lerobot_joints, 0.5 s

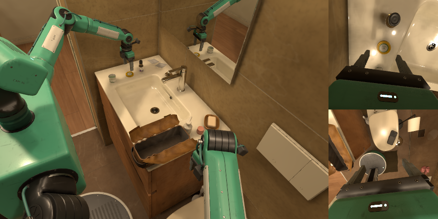R joints 124 64 -112 121 -73 90 -125, 470 -309 272, 0 0 -100, 0 -100 0, 110. L joints -62 122 26 68 121 -60 -1, 598 642 75, 0 0 -100, 10 -100 0, 79. Torso joints 693. Camera 195 -494 910, 36 59 -72, 87 -49 4
{"right_j1.pos": 123.7, "right_j2.pos": 63.5, "right_j3.pos": -111.9, "right_j4.pos": 120.9, "right_j5.pos": -73.3, "right_j6.pos": 90.1, "right_j7.pos": -125.4, "right_grip.pos": 100, "left_j1.pos": -62.4, "left_j2.pos": 121.5, "left_j3.pos": 26.1, "left_j4.pos": 68.4, "left_j5.pos": 121.3, "left_j6.pos": -60.3, "left_j7.pos": -1.0, "left_grip.pos": 72, "t1.pos": 692.8}

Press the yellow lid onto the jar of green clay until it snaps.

{"right_j1.pos": 123.7, "right_j2.pos": 63.6, "right_j3.pos": -111.9, "right_j4.pos": 121.0, "right_j5.pos": -73.3, "right_j6.pos": 90.1, "right_j7.pos": -125.4, "right_grip.pos": 100, "left_j1.pos": -61.4, "left_j2.pos": 119.0, "left_j3.pos": 25.3, "left_j4.pos": 72.6, "left_j5.pos": 117.8, "left_j6.pos": -52.8, "left_j7.pos": 1.5, "left_grip.pos": 69, "t1.pos": 692.7}
